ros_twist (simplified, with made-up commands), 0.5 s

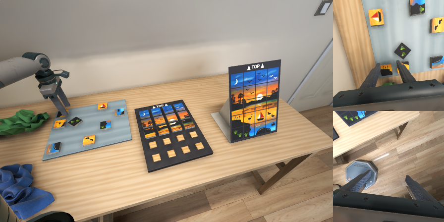R 385 -461 274, 0 0 -100, 0 -100 0, 128. L 537 697 63, 0 -1 -100, -84 -55 1, 60. Base. Head 17 44. Camera 132 25 612, 69 21 -70, 29 -96 0

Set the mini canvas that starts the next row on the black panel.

right_twist: {linear: {x: 0.000, y: 0.001, z: 0.000}, angular: {x: 0.00, y: 0.00, z: 0.00}}
right_gripper: {position: 0.128}
left_twist: {linear: {x: -0.007, y: 0.042, z: -0.020}, angular: {x: 0.00, y: 0.00, z: 0.00}}
left_gripper: {position: 0.060}
cmd_vel: {linear: {x: 0.000, y: 0.000}, angular: {z: 0.000}}
head: {pan: 0.00, tilt: 0.00}
